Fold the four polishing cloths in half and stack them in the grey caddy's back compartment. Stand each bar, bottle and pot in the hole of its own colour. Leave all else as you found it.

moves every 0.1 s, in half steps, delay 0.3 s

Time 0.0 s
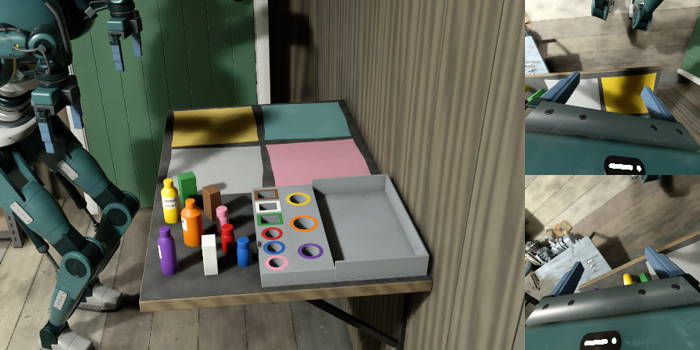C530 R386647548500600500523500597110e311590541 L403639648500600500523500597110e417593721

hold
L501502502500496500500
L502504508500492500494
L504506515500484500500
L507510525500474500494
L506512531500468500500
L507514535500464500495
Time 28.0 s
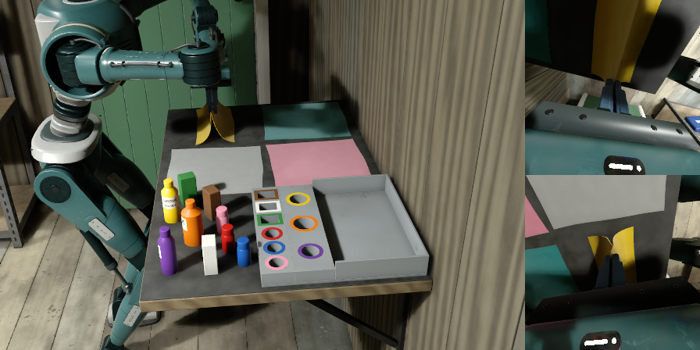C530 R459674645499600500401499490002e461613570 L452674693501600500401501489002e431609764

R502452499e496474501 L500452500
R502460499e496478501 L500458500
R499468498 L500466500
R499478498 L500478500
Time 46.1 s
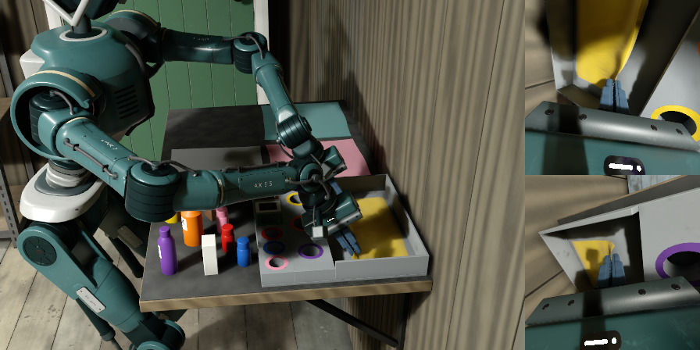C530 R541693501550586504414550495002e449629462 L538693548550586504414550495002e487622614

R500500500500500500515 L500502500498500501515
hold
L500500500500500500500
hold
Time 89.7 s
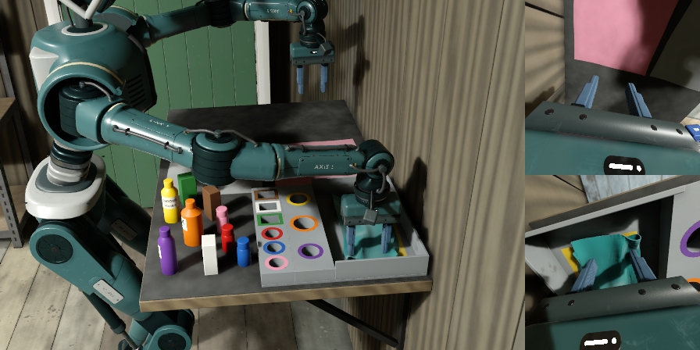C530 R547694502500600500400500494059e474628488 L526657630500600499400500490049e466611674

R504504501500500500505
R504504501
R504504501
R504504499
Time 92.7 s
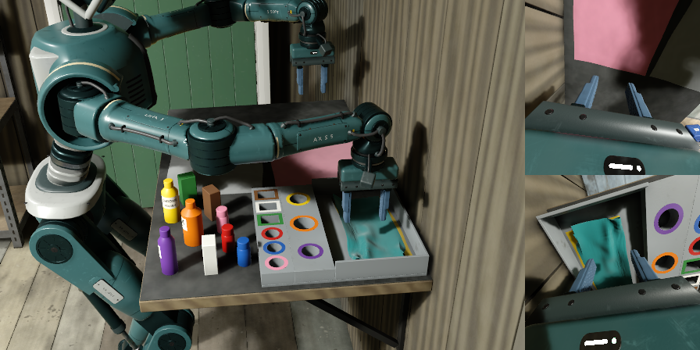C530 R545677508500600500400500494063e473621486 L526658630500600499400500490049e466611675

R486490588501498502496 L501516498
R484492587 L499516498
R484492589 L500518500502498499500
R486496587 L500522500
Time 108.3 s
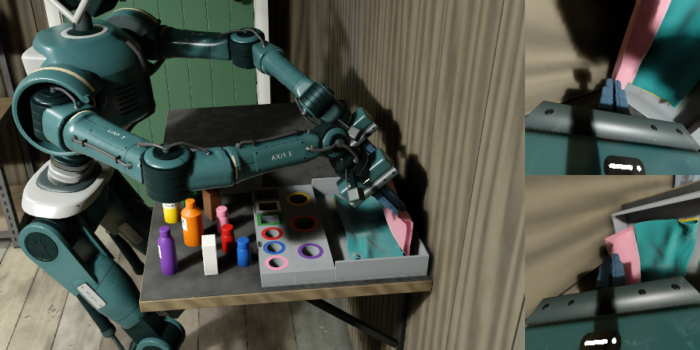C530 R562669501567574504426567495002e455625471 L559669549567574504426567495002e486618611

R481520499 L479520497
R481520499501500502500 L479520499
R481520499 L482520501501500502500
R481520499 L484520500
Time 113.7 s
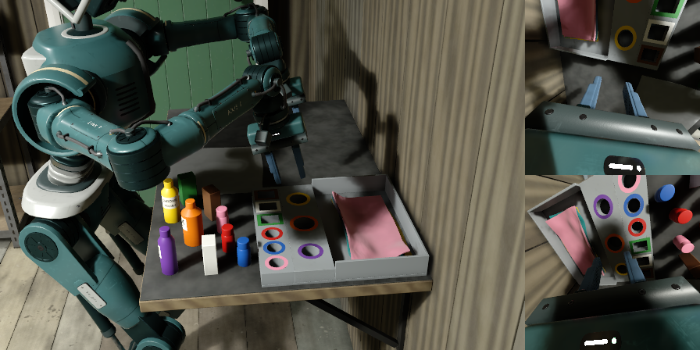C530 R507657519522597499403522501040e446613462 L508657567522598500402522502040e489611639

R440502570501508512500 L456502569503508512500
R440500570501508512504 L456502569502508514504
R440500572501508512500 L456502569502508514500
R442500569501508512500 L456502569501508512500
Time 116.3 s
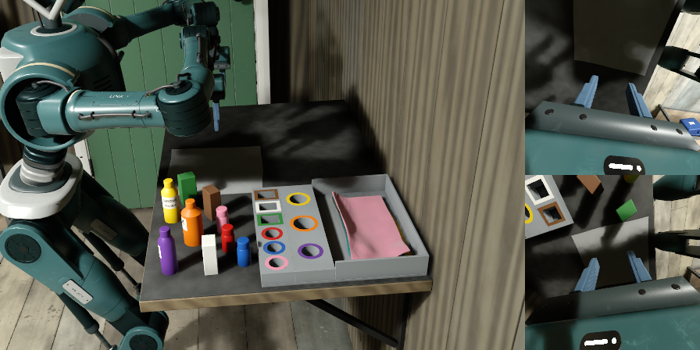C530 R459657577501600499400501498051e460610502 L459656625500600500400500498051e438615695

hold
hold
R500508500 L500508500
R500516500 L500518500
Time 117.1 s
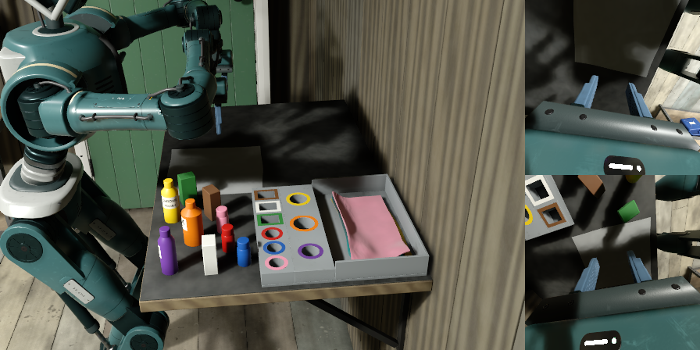C530 R461659576500600500400500498051e461611501 L460659624500600500400500499051e439616695

R502570501 L496572501
R502568501502500499500 L499572502
R501566502 L499568502500498500500
R500562500 L498564501
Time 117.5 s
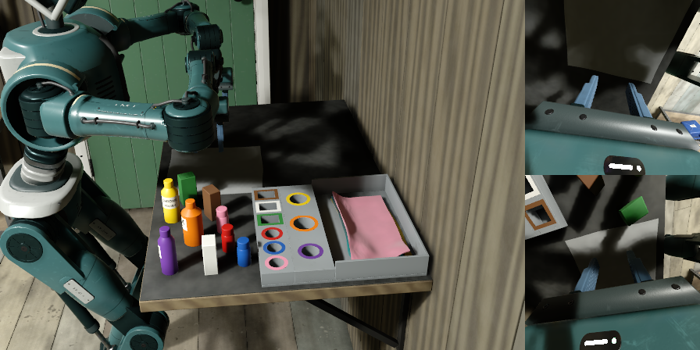C530 R461672576500600499400500497051e461617501 L459672624500600500400500497051e438622696

R501554502500498500500 L500556500
R502548501e499520504 L500550500
R500542500e499516504 L500540500
R500534500e499516502 L500534500
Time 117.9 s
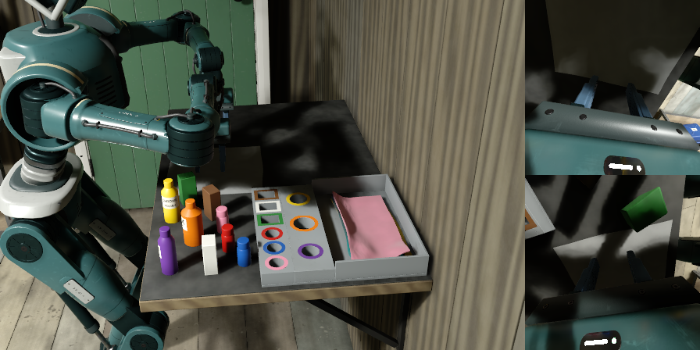C530 R461686577500600500400500497051e461625501 L459686625499600500400499496051e437629696

R500524500e498514501 L500524500
R500514500e499504498 L500516500
R500506500
hold
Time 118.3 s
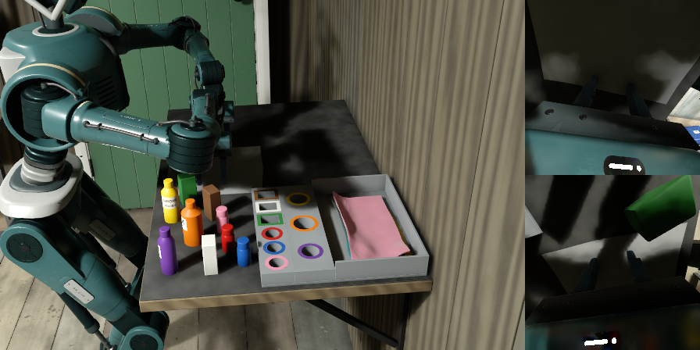C530 R461695577500600500400500496051e461629502 L459694625499600500400499497051e436633696

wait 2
R500500500
R500502500 L500502500
R500506500 L500506500
R500508500 L500508500
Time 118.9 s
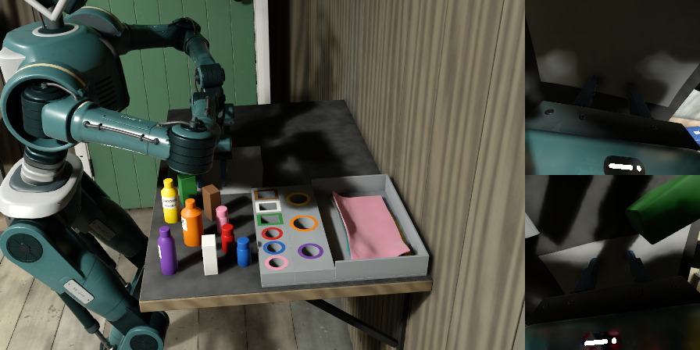C530 R461696577500600500400500496051e461630502 L459696625499600500400499497051e436634696

R500506500 L500506500
R500506500 L500506500500500500497
R500508500501500502497 L500508500
L500508500500500500500
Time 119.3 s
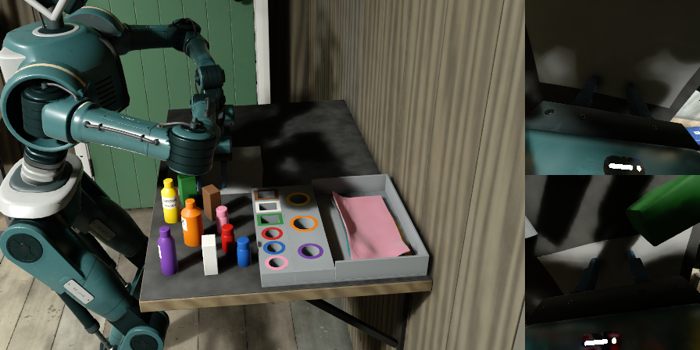C530 R461697577500600500400500496051e461631502 L459697625500600500400500497051e436634696

L500506500
R498508501500500500500
R498508501500500500497 L500506500500500500497
hold
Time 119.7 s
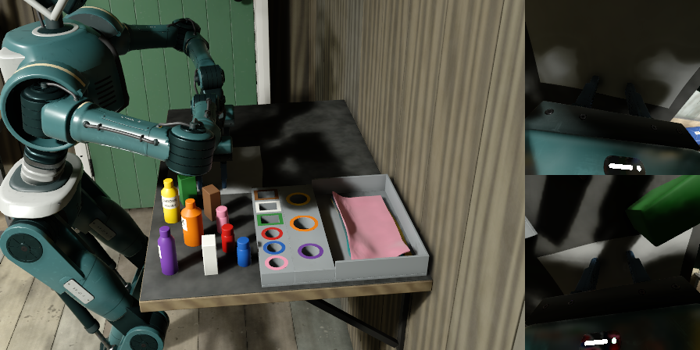C530 R461697577500600500400500496048e461631502 L459697625500600500400500497048e436634695

R500506500501500502495 L501506502500500500495
hold
R500506500500500500495 L502506501500500500495
hold
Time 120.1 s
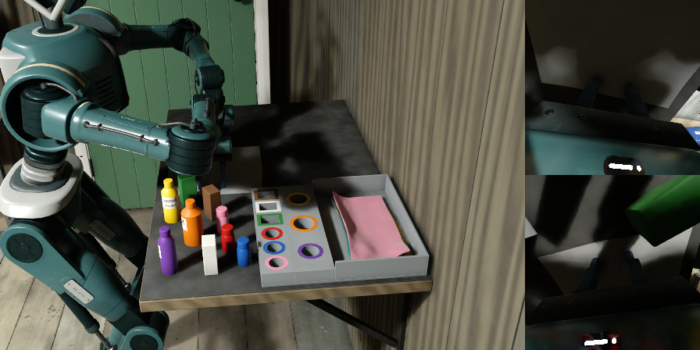C530 R461697577500600500400500496042e461631502 L459697625500600500400500497042e436634695

R499506498500500500496 L500506500500500500496
hold
R500506500500502500495 L500506500500500500495
hold
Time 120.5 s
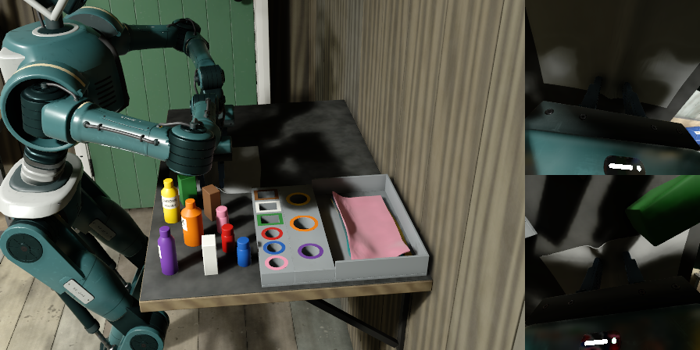C530 R461697577500600500400500496034e461631502 L459697625500600500400500497034e436634695

R502506499500500500495 L501506502500500500495
hold
R502506499500500500496 L501506502500500500496
hold
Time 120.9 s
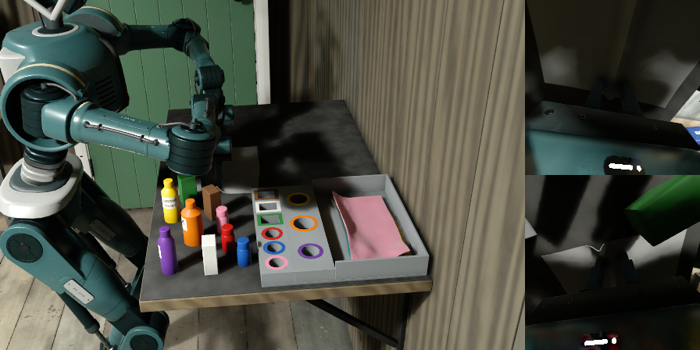C530 R461697577500600500400500497026e461631502 L459697625500600500400500497026e436634695

R499508498500500500495 L502508501500500500495
hold
R502506499501500502495 L500506500500500500495
hold
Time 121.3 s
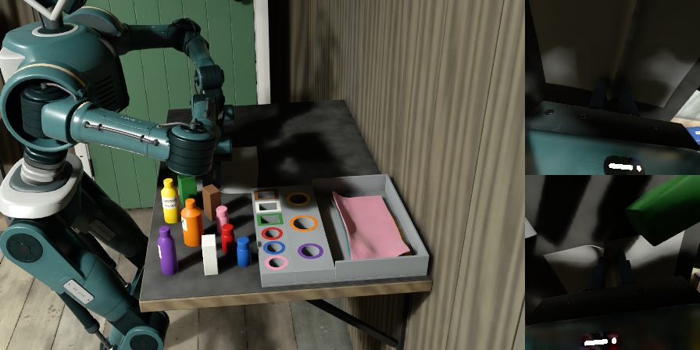C530 R461697577500600500400500497018e461631502 L459697625500600500400500497018e436634695

R502508499500500500496 L501506502500500500496
hold
R499506498500500500497 L502506501500498500497
hold
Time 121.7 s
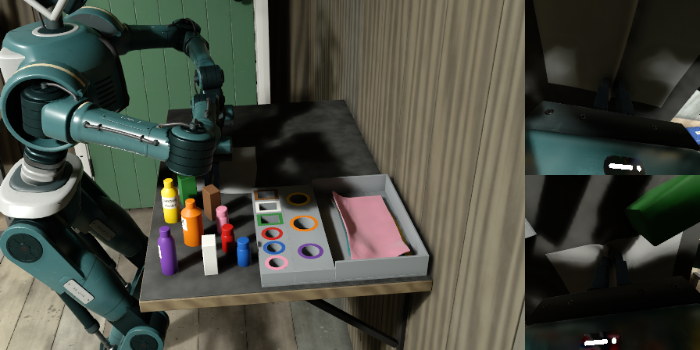C530 R461697577500600500400500497010e461631502 L459697624500600500400500497010e436634695

L500508500500500500495
hold
R499508498 L500506500
hold
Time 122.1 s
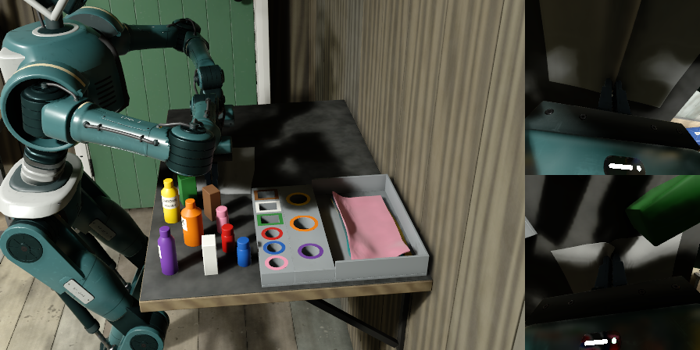C530 R461697577500600500400500496004e461631502 L459697625500600500400500496002e436634695

hold
R499506498
hold
hold
R499508498
hold
hold
R499506498
hold
R499508498
hold
hold
R499506498
L500508500
hold
R499508498 L500506500
hold
hold
hold
R499506498
hold
hold
R499508498
hold
hold
hold
R499506498
L500508500
hold
R499508498 L500506500
hold
hold
hold
R499506498
hold
R499508498
hold
hold
R499506498
L500508500
R499508498
L500506500
hold
hold
R499506498
hold
hold
R499508498
hold
hold
R499506498
L500508500
R499508498
L500506500
hold
hold
R499506498
hold
hold
R499508498
hold
hold
hold
R499506498 L500508500
hold
L500506500
R499508498
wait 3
R499506498
hold
R499508498
hold
hold
R499506498
L500508500
R499508498
L500506500
hold
hold
R499506498
hold
hold
R499508498
hold
hold
L500508500
R499506498
L500506500
R499508498
hold
hold
R499506498
hold
R499508498
hold
hold
R499506498
L500508500
R499508498
hold
hold
R499508498499500502505
R501506498
R504506499500500500507
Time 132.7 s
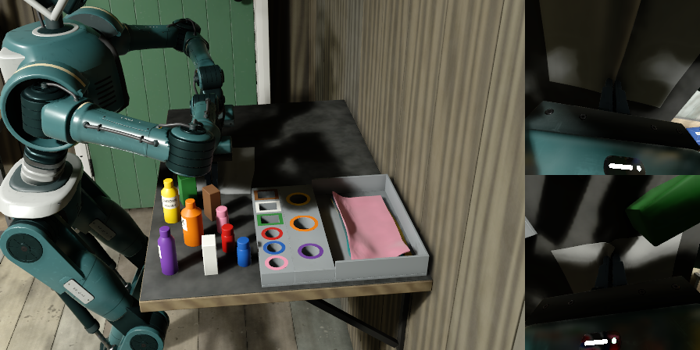C530 R461697577501600500400501496004e460631502 L459697625501600500400501497002e436635695

R506506498
R506506498500500500505
R508506500
R506506498500500500505
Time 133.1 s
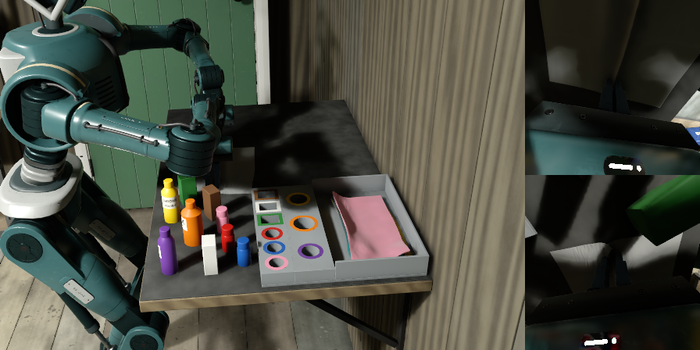C530 R461697577500600500400500496012e461631502 L459697625501600500400501497002e436635695

R508506500
R506506498
hold
hold
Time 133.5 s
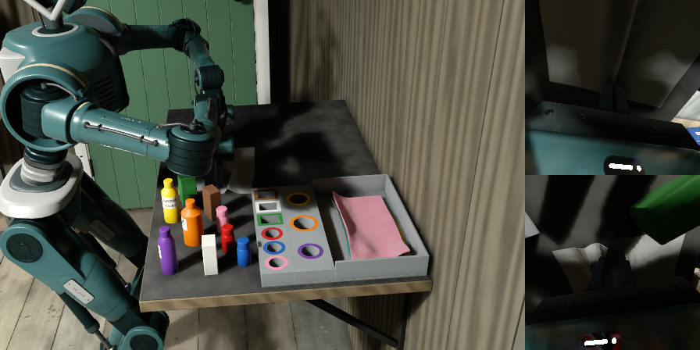C530 R462697577500600500400500496022e461631502 L459697625501600500400501497002e436635695

hold
R504500499
R504498499
R501496498
R498494499
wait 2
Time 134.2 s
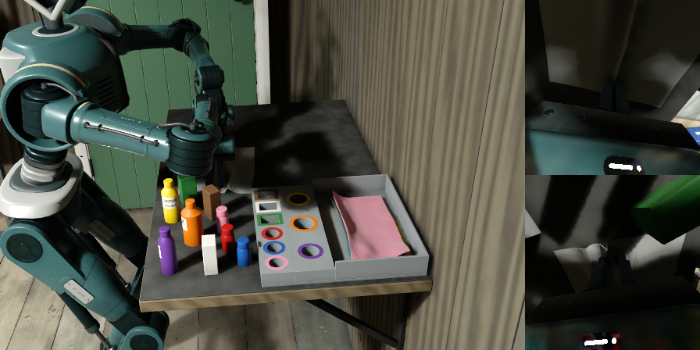C530 R463697577500600500400500496022e461631502 L459697625500600500400500497002e436635695

hold
R498496501
R496492501
R496494501
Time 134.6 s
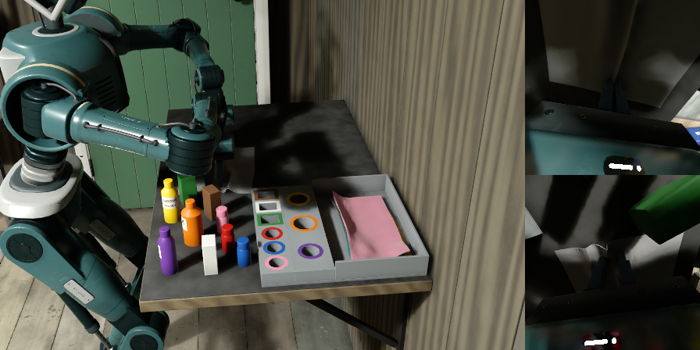C530 R463696577500600500400500496022e460631502 L459697625500600500400500497002e436635695

R496500499
R498504499
R500508500
hold
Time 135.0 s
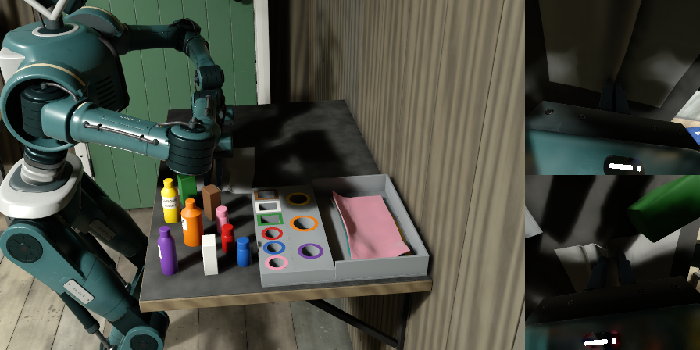C530 R462695577500600500400500496022e461630502 L459697625500600500400500497002e436635695

hold
R500502500
hold
hold
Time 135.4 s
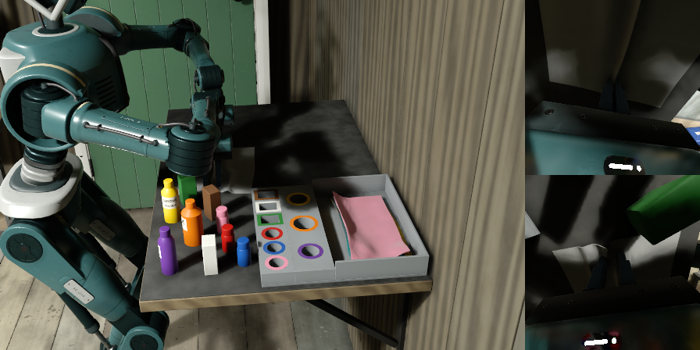C530 R461696577500600500400500496022e460631502 L459697625500600500400500497002e436635695

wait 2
R500504500
R500506500
R502506499
R502506499
R500506500
R500506500
hold
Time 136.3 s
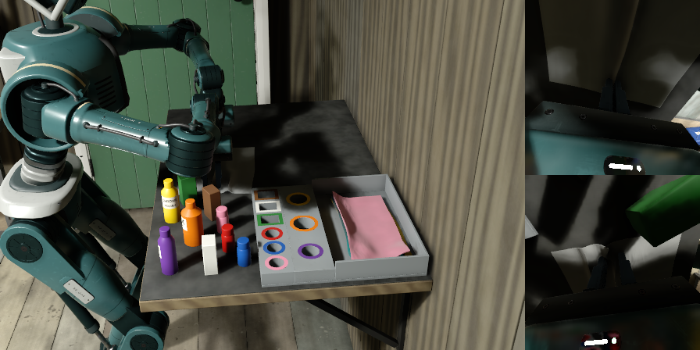C530 R461697577500600500400500496022e460631502 L459697625500600500400500497002e436635695

R500506500500502500494
hold
hold
hold
R500506500501500502496
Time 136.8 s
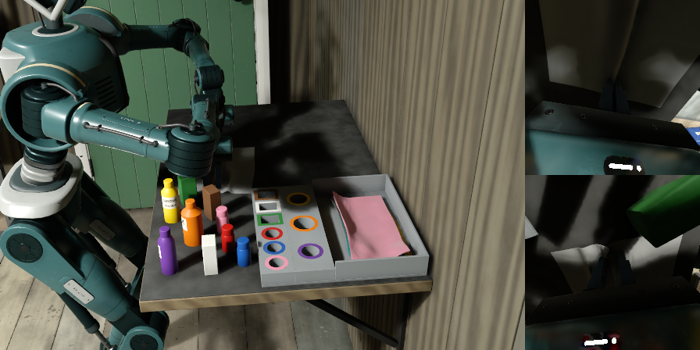C530 R461697577500600500400500497018e460631502 L459697625501600500400501497002e436634695

hold
R500504500
hold
R500504500500498500497
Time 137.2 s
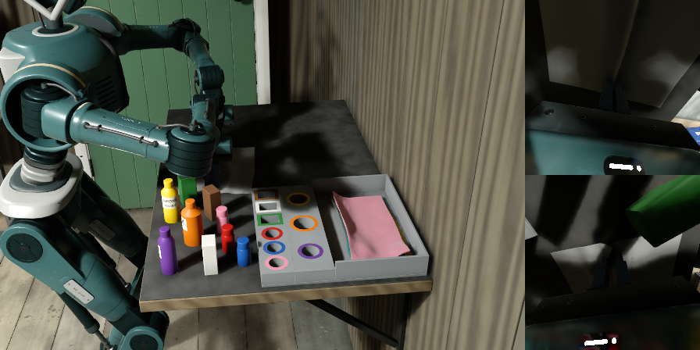C530 R461697577500600500400500497013e460632502 L459697625501600500400501497002e436635695

R500506500500498500497
R500506500500500500497
hold
hold
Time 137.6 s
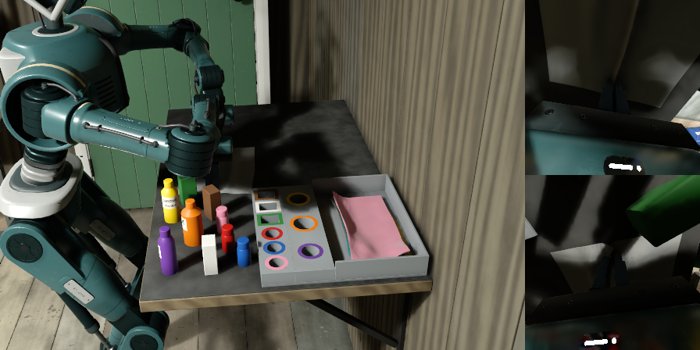C530 R461697577500600500400500497010e460632502 L459697625501600500400501497002e436635695

hold
R502504499
hold
R500504500500500500495
R499506498
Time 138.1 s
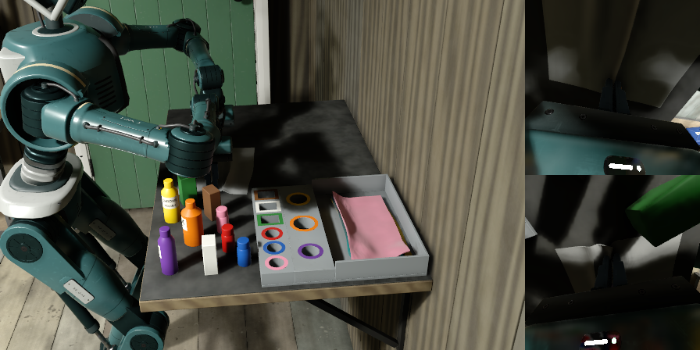C530 R461697577500600500400500497005e460632502 L459697625501600500400501497002e436635695

hold
hold
hold
hold
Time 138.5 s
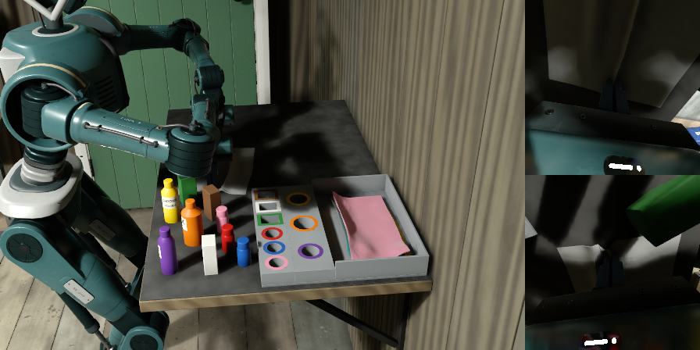C530 R461697577500600501400500497002e460632502 L459697625501600500400501497002e436635695

hold
hold
R499504498
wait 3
L500504500
R499500498 L500502500
R499494498498500501500 L500496500
R499486498 L498488501499500502500
R500476500 L498476501
R502468499 L500468500500500500500
R502460499 L502462499
R500454500 L502456499499500498500
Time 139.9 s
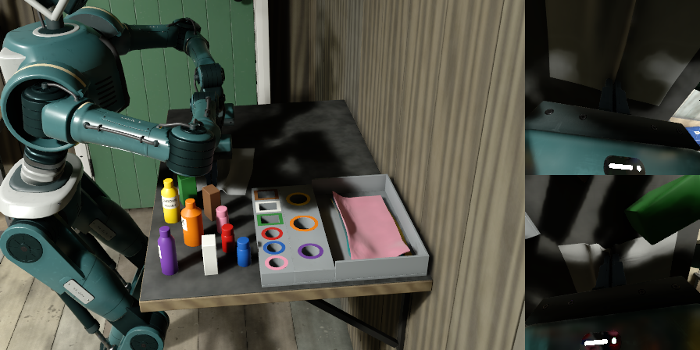C530 R461695577500600500400500496002e460631502 L459695625499600500400499497002e436634696

R500450500498500499500 L500450500499500498500
R500448500499500496500 L499446498499500498500
R501446502 L500444500501500498500
R502446499499500498500 L500446500501500498500
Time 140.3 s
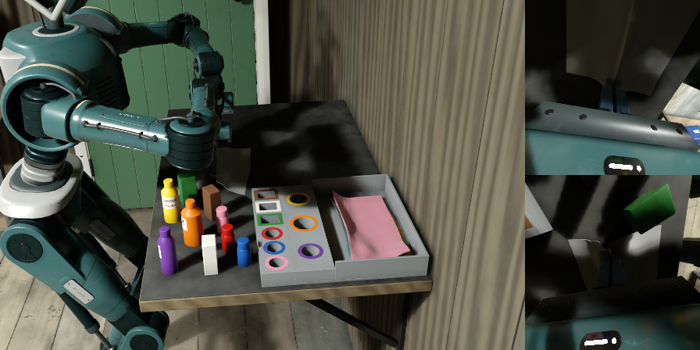C530 R461686577500600500400500497002e461627501 L459686625501600499400501497002e436631696

R502446499499500498500 L500446500499500498500
R500446500499500496500 L500444500499500498500
R500444500 L500444500499500498500
R500444500499500498500e499460502 L500444500501500498500
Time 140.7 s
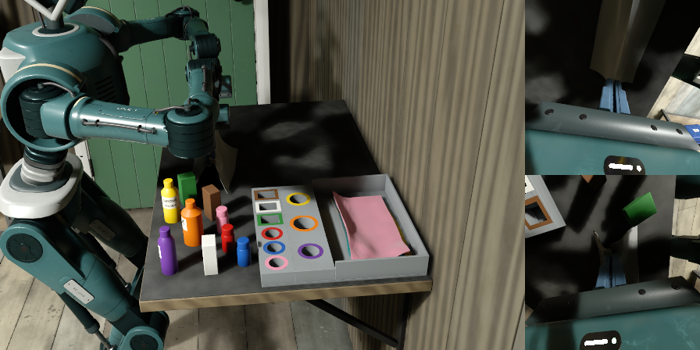C530 R462674577502600500400502496002e461621501 L459675625502600500400502497002e437626696

R502448499499500498500e498464501 L502446499501500496500
R502450499501500496500 L502448499
R502456499 L500456500499500498500
R500464500 L500464500
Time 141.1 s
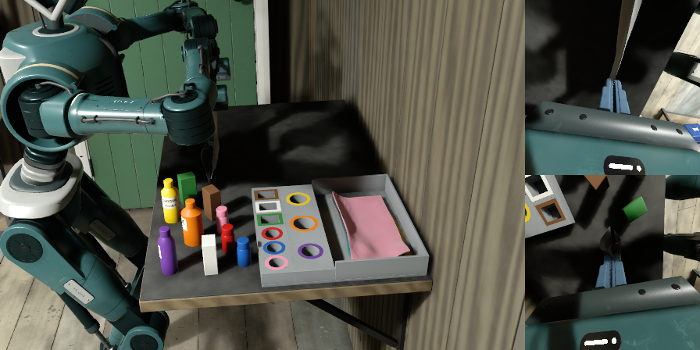C530 R462662577504600499400504496002e461614502 L459663625504600500400504497002e438620696

R501476502 L500476500
R501486502 L502486499
R502494499499500498500 L502494499
hold
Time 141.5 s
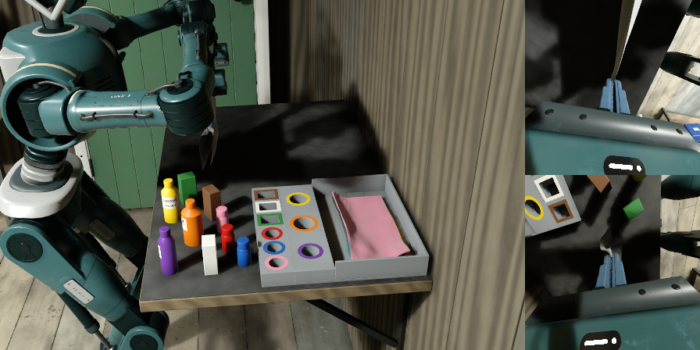C530 R462654577506600500400506496002e461609502 L459654625506600500400506497002e438616695

hold
hold
hold
hold
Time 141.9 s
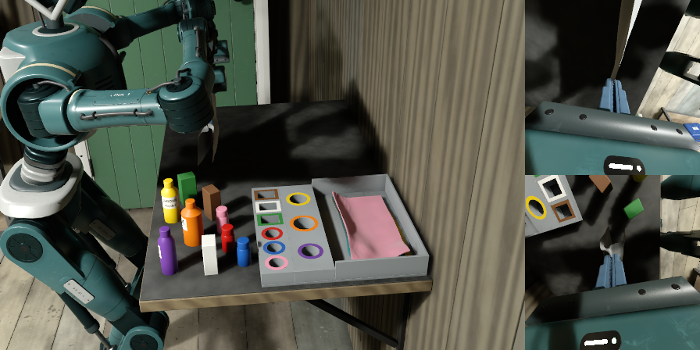C530 R462652577507600500400507496002e461608502 L460653625506600500400506496002e439615695

hold
hold
R506500500 L506500500499500498500
R514500498499500498500 L515498500501500496500
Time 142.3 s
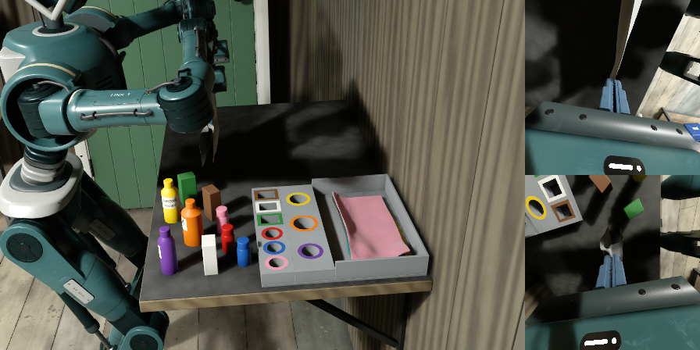C530 R462652577507600500400507496002e461608502 L460653625506600500400506496002e439615695

R526498497501500496500 L524498498500498494500
R539498498500500492500 L536498497500498492500e506494492
R553498496501498489500 L550498495499498490500e508490490
R567498495501496487500 L563496496501498487500e512492484
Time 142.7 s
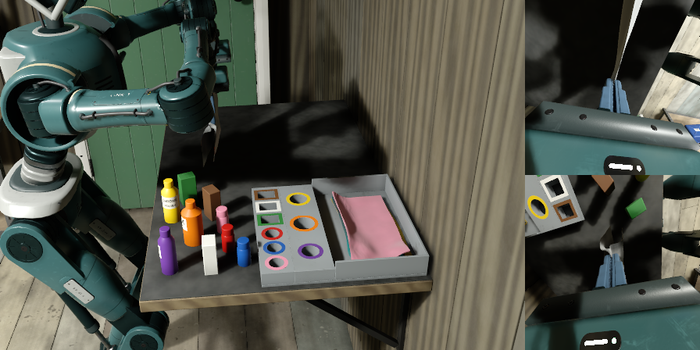C530 R464652577507600500400507496002e461608502 L462652625508600500400508496002e439615695

R577496494500498485500 L573494495502498485500
R583494495502498483500 L579494494502496483500
R585496494502496483500 L581496495500496484500
R585496492502496483500 L581496493500498484500
